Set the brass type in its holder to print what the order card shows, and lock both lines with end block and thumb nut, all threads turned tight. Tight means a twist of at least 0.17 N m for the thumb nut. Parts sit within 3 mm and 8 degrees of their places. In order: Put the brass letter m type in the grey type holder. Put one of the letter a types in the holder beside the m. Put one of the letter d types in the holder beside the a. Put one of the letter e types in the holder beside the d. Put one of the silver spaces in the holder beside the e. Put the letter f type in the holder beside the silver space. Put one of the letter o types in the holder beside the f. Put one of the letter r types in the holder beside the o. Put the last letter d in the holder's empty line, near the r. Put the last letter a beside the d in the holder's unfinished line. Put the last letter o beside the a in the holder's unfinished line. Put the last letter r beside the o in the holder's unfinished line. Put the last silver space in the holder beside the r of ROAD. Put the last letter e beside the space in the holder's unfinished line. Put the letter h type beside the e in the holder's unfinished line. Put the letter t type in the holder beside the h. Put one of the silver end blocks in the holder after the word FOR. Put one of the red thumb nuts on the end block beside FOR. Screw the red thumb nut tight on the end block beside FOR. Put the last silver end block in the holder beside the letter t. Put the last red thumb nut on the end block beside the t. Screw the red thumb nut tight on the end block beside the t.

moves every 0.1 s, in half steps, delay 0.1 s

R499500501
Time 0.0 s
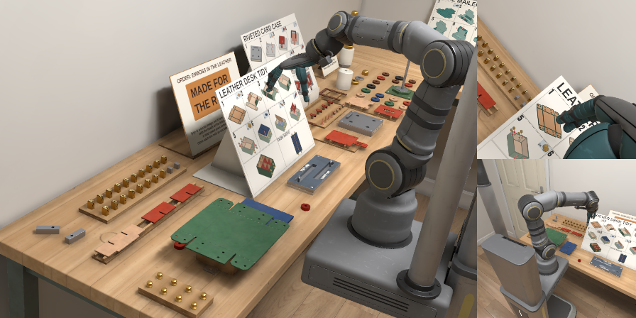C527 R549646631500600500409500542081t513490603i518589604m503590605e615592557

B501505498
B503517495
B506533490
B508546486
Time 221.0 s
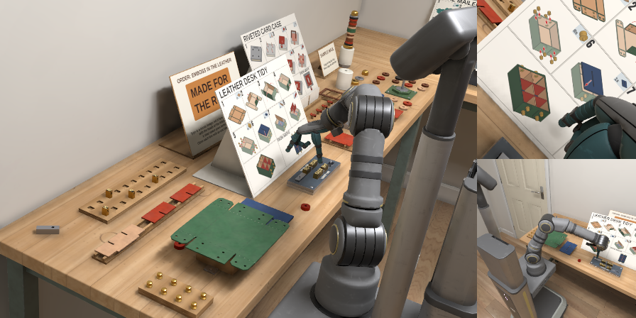C527 R570697653500600500412500548060t512491604i513589604m505536565e586630568

R497492497497496500500t500509501i500495501
R492482494496486499500t500515501i500489501
R479478482491474498500t500515501i500489501
R460482464488464498500t500512500i500488500
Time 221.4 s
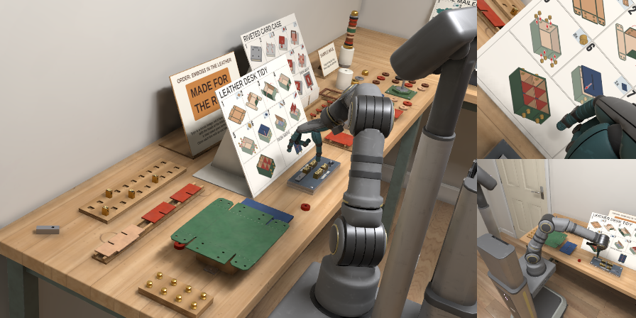C527 R569696652500600499410501544045t513501605i513581605m505536563e586630568

R437488441487456497500t500511500i500487500
R418494423487454497500t500506500i500488500
R406496407485452496500t500505500i500495500
R397500399485452496500t500499500
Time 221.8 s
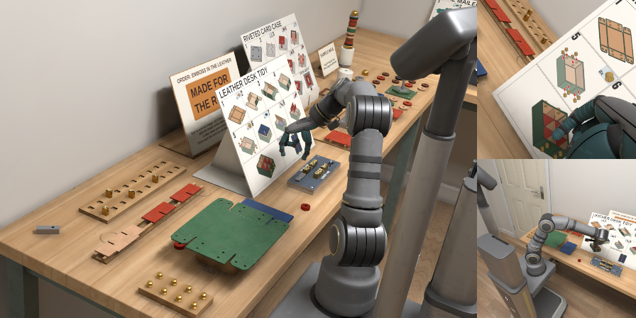C527 R559694643503600493403504522027t513512605i513566605m505536563e585630568

R395500395485452496500t500503500i500496500m500500499
R393500394484452497500t501500500i500498500m500501500
R393500394484452497500t500503500i500497500m500500499
R393500394484452497500t500501500i500501500m500500501
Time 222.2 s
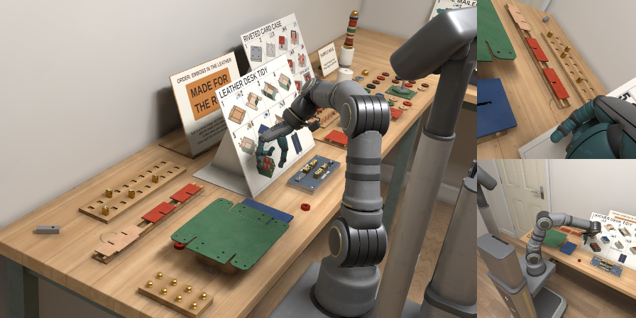C527 R543694626508599486400507495025t513513605i513564605m505537562e582628563

R393500394485452496500
R393500394485452496500
R392500395484452497500
R392500395486452498500
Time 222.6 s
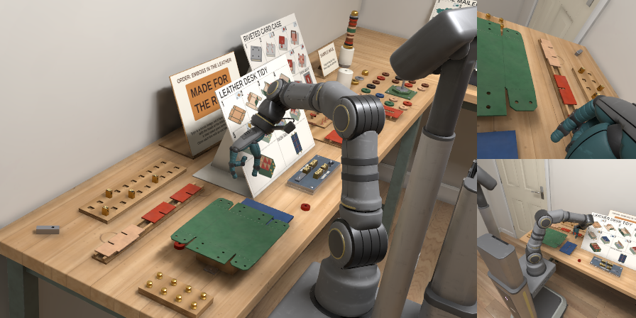C527 R526694608515597482406509468024t513514605i513564605m505537563e578628561

R393500394486452498500
R393500394487452497500
R393500394485452496500
R392500393484452497500
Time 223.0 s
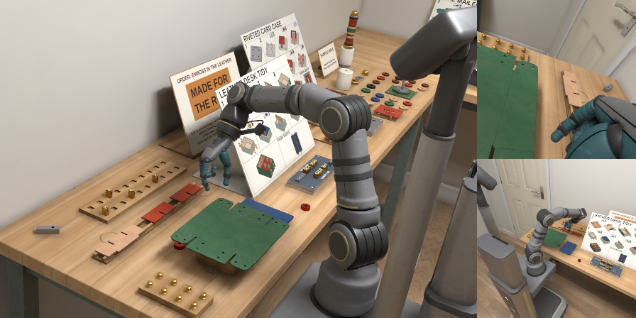C527 R509694591522595479418507443024t513514605i513565605m505537563e572630563

R392500393484452497500
R393502391486454498500
R411522404488458498500
R445556425490468499500
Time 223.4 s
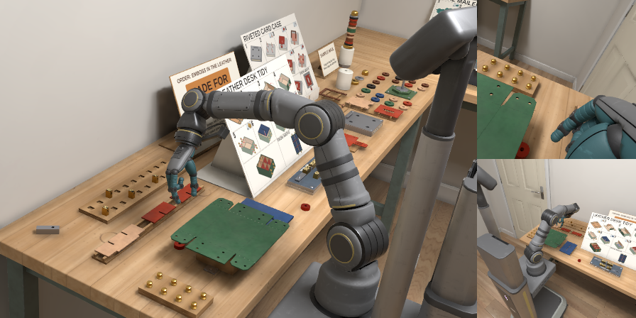C527 R491694574530593479436503423024t513514605i513565605m505537563e560636567

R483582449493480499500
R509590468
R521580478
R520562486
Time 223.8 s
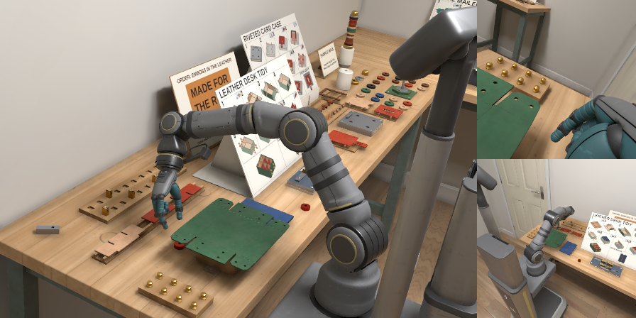C527 R488706565533592479446500416024t513514605i513565605m505537563e553641569

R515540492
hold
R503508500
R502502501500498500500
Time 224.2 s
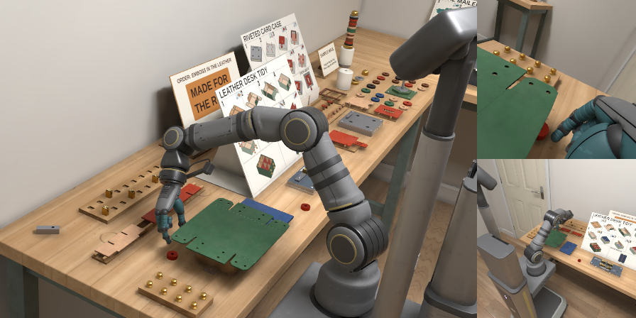C527 R490713564533592479446500416024t513514605i513565605m505537563e553641569

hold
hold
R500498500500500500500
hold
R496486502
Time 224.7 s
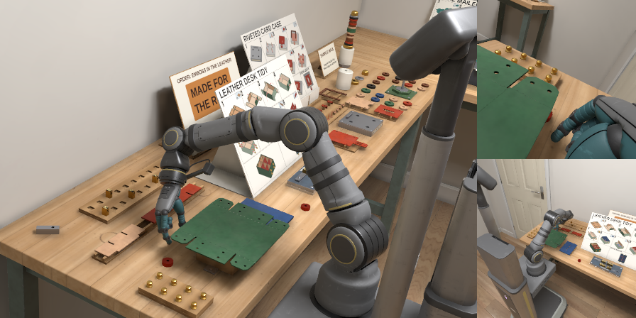C527 R490713564533592479446500416024t513514605i513565605m505537563e553641569

R490474505502502501500
R483460504502510504500
R477454502506518508500
R476456498509528511500
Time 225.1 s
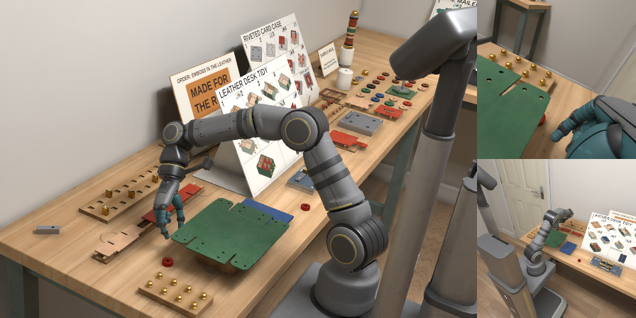C527 R488709564532593479444500417024t513514605i513565605m505537563e553641569

R475460492512534513500
R478466486514540514500
R480468480516542516500
R487472476518544515500
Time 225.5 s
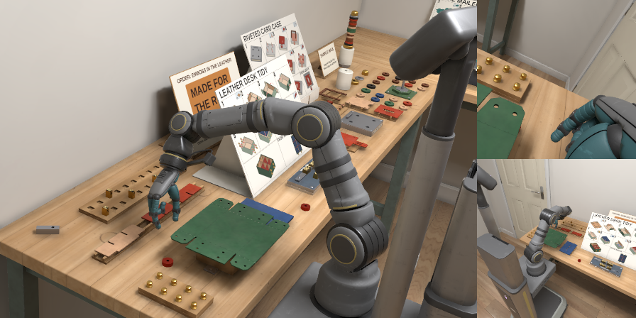C527 R484703563521596481429501429024t513514605i513565605m505537563e558635564

R489474473520544514500
R493476471518544513500
R495478469519544511500
R497482466519546511500
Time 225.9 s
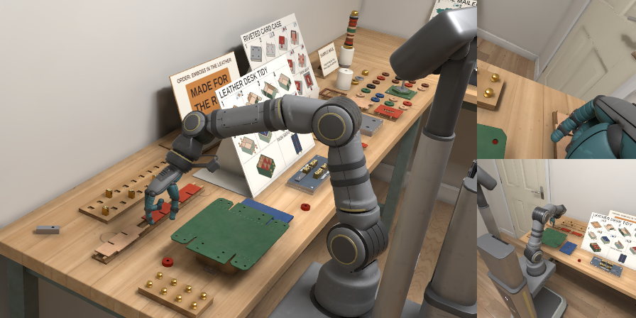C527 R482699558510599487414502449024t513514605i513565605m505537563e566629555

R498486465521546510500
R500490463520546507500
R501492464522544505500
R500496466520540504500
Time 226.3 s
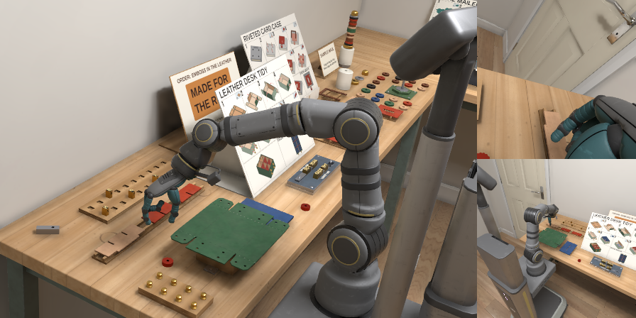C527 R481697553503600497404502473024t513514605i513565605m505537563e575625546

R500500469517538504500
R500502472517536504500
R500506472517536501500
R502508473517536501500
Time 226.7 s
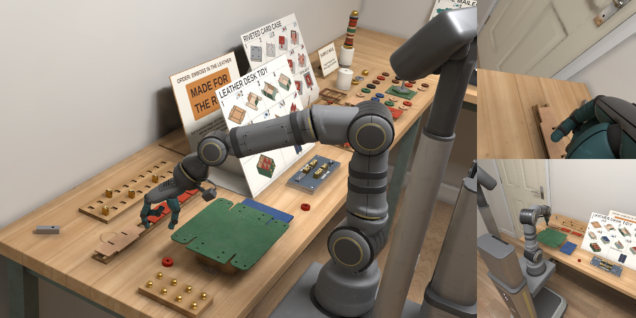C527 R482697548501600507400502494024t513514605i513565605m505537563e580624541

R502510476516536500500
R504512477518536500500
R502514479517536499500
R506520481520538498500
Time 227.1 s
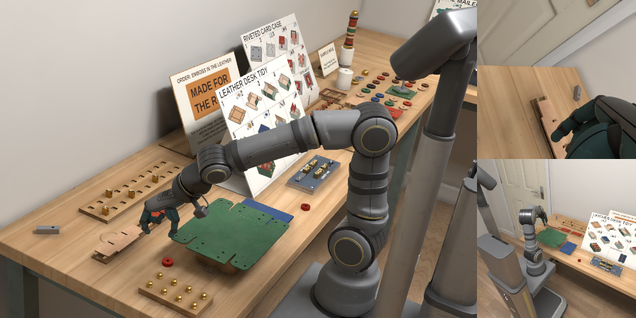C527 R482699544504599516401502514024t513514605i513565605m505537563e580624539

R507524485520540498500
R511530491521540497500
R513536498519538496500
R513544506517532496500
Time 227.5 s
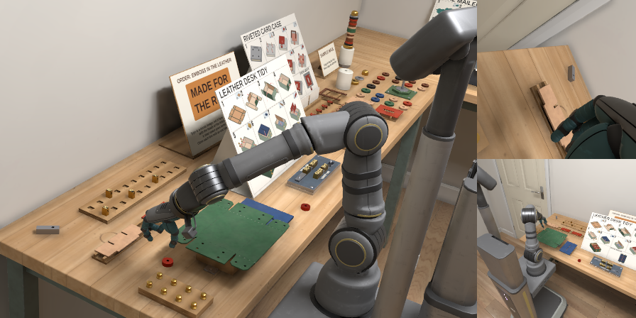C527 R484703542510596525406501535024t513514605i513565605m505537563e575625540

R514550512514526496500
R512546513
R511538512
R506524508
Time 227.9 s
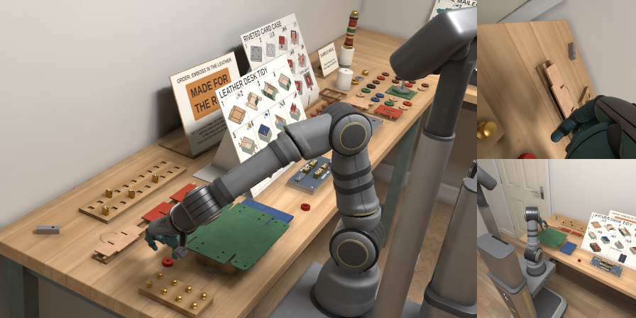C527 R486711543516594530412500547024t513514605i513565605m505537563e568627542

hold
hold
hold
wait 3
R500500503
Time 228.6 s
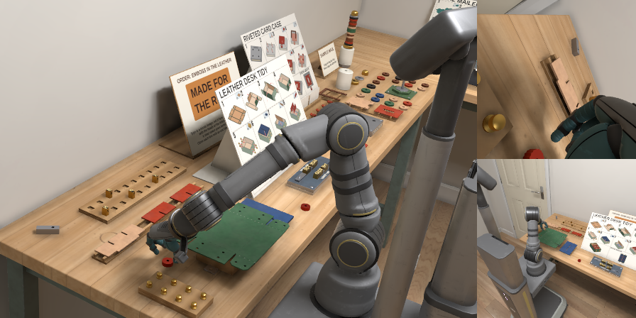C527 R487713544516594530412500547024t513514605i513565605m505537563e567627543

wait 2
R504514508t500505500i500495500
R505526512
R505530512t500505500i500495500
R504520508t500505500i500495500
Rt500505500i500495500
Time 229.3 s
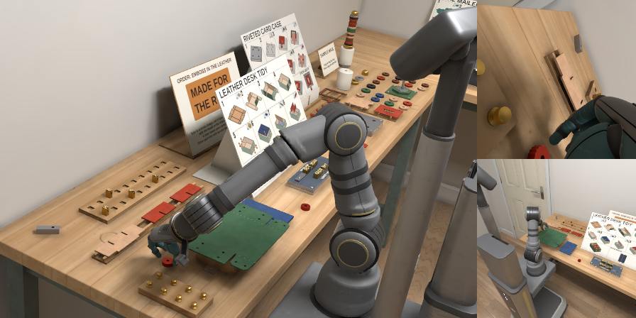C527 R487716545516594530412500547017t513518605i513560605m505537563e566627543

Rt500505500i500495500
Rt500505500i500495500
Rt500502499i500498499m500500499
Rt500505498i500495498
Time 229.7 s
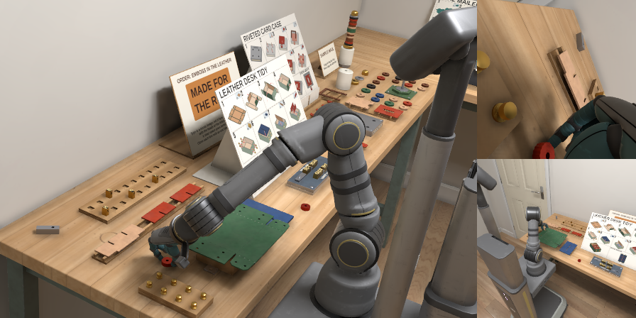C527 R487717545516594530412500547011t513522605i513556606m505537563e565628543

Rt501509497i501491497m500500497
R494488500
R488472498t500505499i501495499m500500497
R475452495t500503499i501496499m500500497
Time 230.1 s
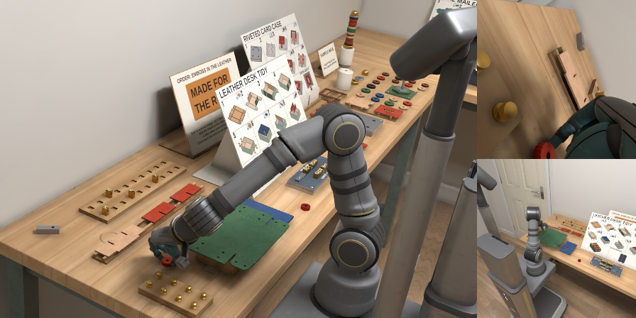C527 R487717545516594530412500547010t513524604i513555605m505537560e565628543

R467436496
R460420510m500500497
R462410533499500502500t500505499
R478420573495498503500
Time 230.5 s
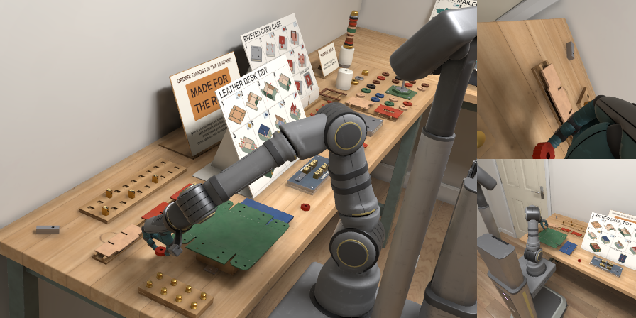C527 R483708545516594530412500547011t513523604i513555605m505537557e566627543

R495442608490496505500
R511466635486492507500
R519482645486492507500
R525490650485490508500t500506499i500495499
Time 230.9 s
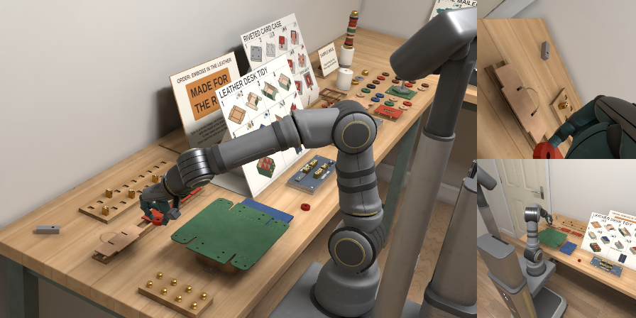C527 R480698558514596526411501546010t513523604i513555605m505537556e572625544

R528492650487492510500t501507499i501493499m500500499
R539494643488492508500t501508498i501492498m500501498
R555494633489494507500t501509498i501491498
R580496613493494505500t501510498i501490497m500501498
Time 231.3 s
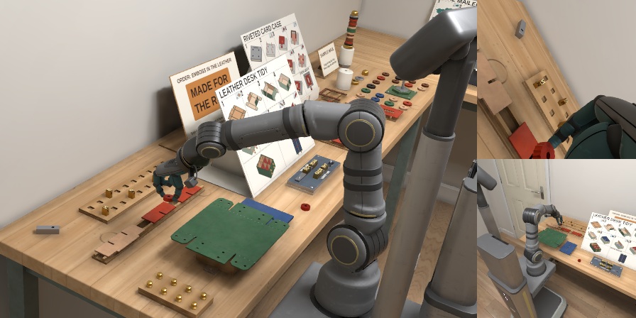C527 R485696582509598519409500541010t513523604i513555605m505537555e577625545

R603498595
R622498579499498502500i502489497
R629500570t501510497
R632500567
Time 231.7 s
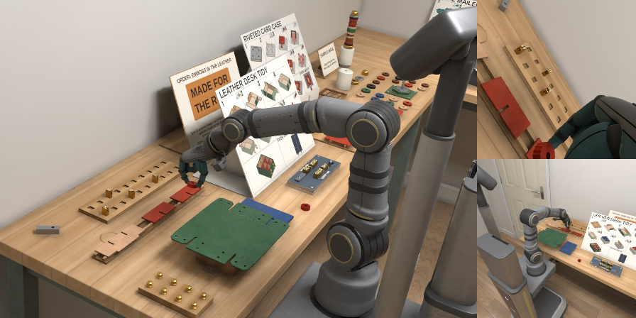C527 R499696598506599516408500539010t513524604i513555605m505538553e583624542

R633500566
R632500567501500498500
R631502569
R629506570505502497500t501509498i501491498
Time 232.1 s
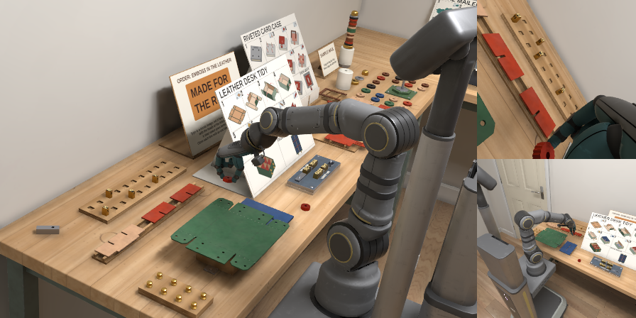C527 R521696609506599516408499539010t513524604i514554605m505538553e590624537

R627510573508504494500i501490497
R623512578511506493500t501510498
R621514584512508492500
R613514593514508493500t501511497
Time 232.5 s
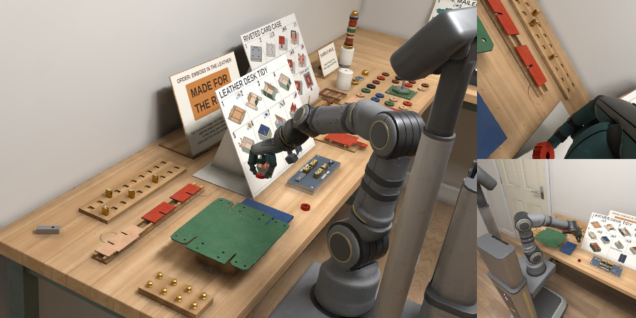C527 R541697621508598519409499541010t513523604i513554605m505538553e592624537

R603516601514510493500
R593516607514510493500
R581520608512508492500
R566530592511506493500
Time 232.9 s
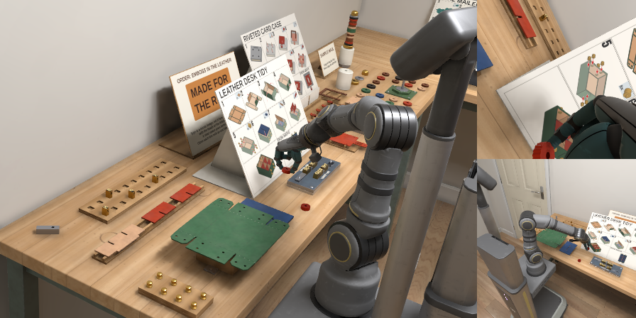C527 R559700636512596525411499545010t513524604i513555605m505538553e589624544

R549540573510504495500
R529544543507504495500
R513542522
R504528508t501508498i501491498
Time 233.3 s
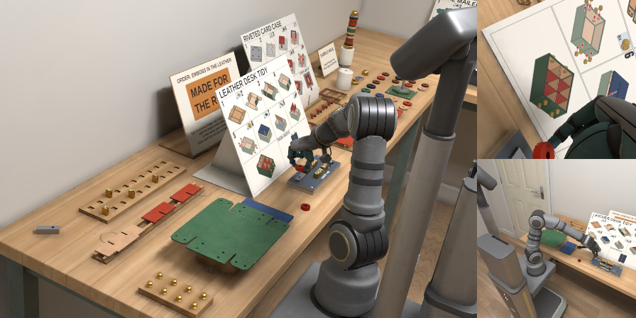C527 R568705649516594529412500547010t513524604i513555605m505538553e583625555

Rt500505499i500494499
Rt500504499i500495499m500499501
Rm500499502
hold
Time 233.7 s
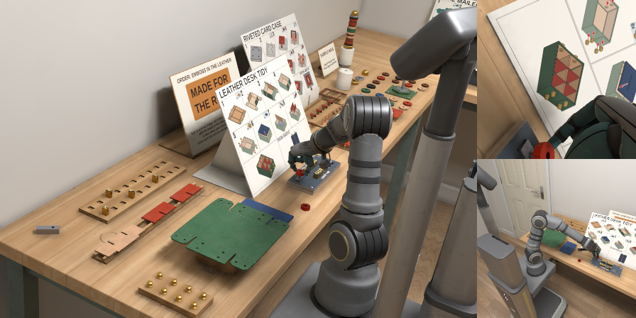C527 R569709650517594530412500548011t513523604i513555606m505538553e582626558

Rm500500502
hold
R498500499
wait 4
R499502502
R499504502
R499508502
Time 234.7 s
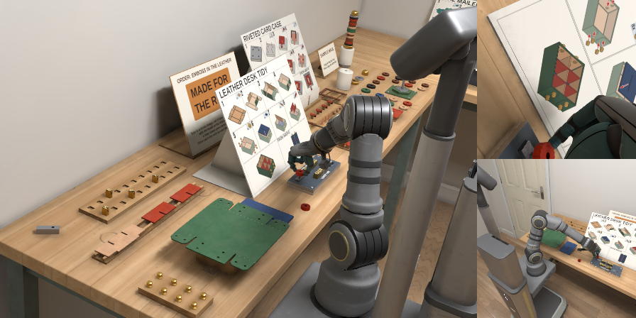C527 R569709650517594530412500548010t513523604i513555605m506537556e582626557

R499508502
R497508500
R497508500
hold
